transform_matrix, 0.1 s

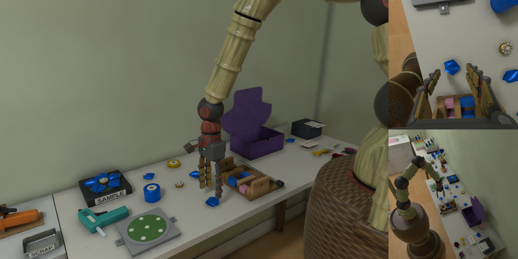R 457 218 60, -1 0 -100, 99 -11 -1, 68. Base. Camera -166 703 564, 78 -52 -35, -57 -82 -3
matrix: 0.108 0.994 -0.008 0.457 0.994 -0.108 -0.001 0.218 -0.002 -0.008 -1.000 0.060; gripper: 0.068
base: 0.000 0.000 0.000

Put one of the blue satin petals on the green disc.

matrix: 0.115 0.993 -0.009 0.456 0.993 -0.115 -0.003 0.219 -0.004 -0.009 -1.000 0.055
